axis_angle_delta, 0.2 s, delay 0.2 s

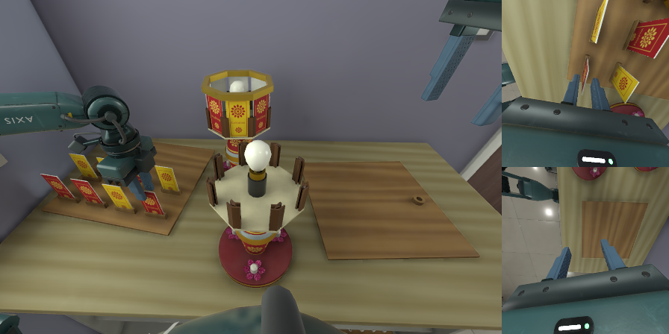R 382 -211 372, 0 0 -100, 93 37 0, 56. L 423 295 108, 0 1 -100, 100 -9 -1, 22. Base. Head 6 41. Camera 113 9 481, 75 8 -66, 11 -99 0

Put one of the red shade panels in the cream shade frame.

right position: 0.0 0.0 0.0
left position: 0.0 0.0 -1.6; rotation: -0.52 -0.69 -0.49 0.1
base: 0.0 0.0 0.0
head: -0.1 0.0
